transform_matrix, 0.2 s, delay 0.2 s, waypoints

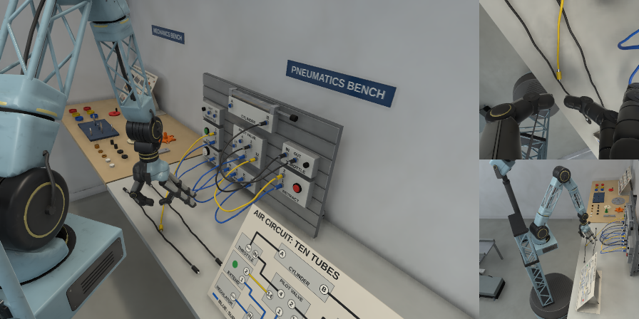R 502 24 122, -1 -6 -100, 39 -92 5, 15, tips 0 -20 158, 30 122 159, 0 18 160, -30 125 157. Base. Camera -202 -471 769, 84 25 -49, 31 -95 5
matrix: 0.919 0.394 -0.010 0.502 0.393 -0.918 -0.062 0.024 -0.033 0.053 -0.998 0.122; gripper: 0.015; thumb: 0.000 -0.020 0.158; index: 0.030 0.122 0.159; middle: 0.000 0.018 0.160; ring: -0.030 0.125 0.157
base: 0.000 0.000 0.000

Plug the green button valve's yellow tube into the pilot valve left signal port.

matrix: 0.956 0.293 0.003 0.510 0.293 -0.955 -0.040 0.018 -0.009 0.039 -0.999 0.094; thumb: 0.000 -0.019 0.158; index: 0.030 0.124 0.157; middle: 0.000 0.019 0.160; ring: -0.030 0.124 0.158
